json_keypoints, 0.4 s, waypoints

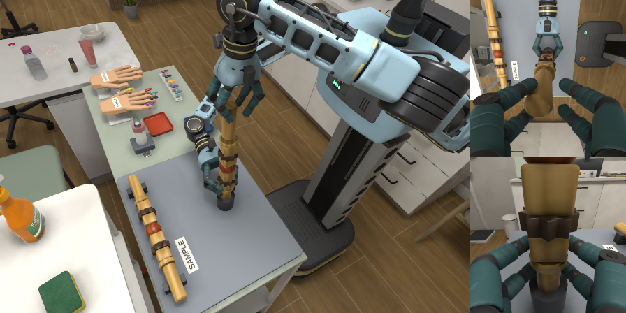R 486 -11 109, 0 99 -17, 100 0 -1, 28, tips 19 -22 130, 19 23 131, -19 21 131, -19 -19 131. L 485 -11 413, 1 1 -100, -100 1 -1, 24, tips 18 21 131, 19 -20 131, -19 -20 131, -19 21 131. Base. Camera 732 381 825, -35 -52 -78, -87 48 7
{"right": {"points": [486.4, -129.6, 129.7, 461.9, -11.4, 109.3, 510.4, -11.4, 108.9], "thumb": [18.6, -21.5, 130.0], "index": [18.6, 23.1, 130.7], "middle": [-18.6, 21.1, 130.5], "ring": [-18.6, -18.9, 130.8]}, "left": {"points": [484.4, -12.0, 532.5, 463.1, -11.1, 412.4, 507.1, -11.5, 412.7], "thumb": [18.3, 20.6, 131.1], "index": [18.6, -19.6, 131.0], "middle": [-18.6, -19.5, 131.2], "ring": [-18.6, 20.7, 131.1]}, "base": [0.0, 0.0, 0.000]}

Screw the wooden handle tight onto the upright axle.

{"right": {"points": [485.0, -131.1, 129.7, 468.1, -12.9, 108.9, 501.8, -12.9, 108.8], "thumb": [18.5, 7.6, 116.4], "index": [18.6, -23.4, 98.1], "middle": [-18.6, -23.8, 98.7], "ring": [-18.6, 24.2, 100.8]}, "left": {"points": [484.7, -11.4, 530.2, 473.3, -31.8, 410.1, 497.5, 8.8, 410.2], "thumb": [18.4, 20.8, 131.4], "index": [18.6, -22.6, 132.1], "middle": [-18.6, -24.3, 133.2], "ring": [-18.6, 20.6, 131.1]}, "base": [-0.1, -0.2, 0.000]}
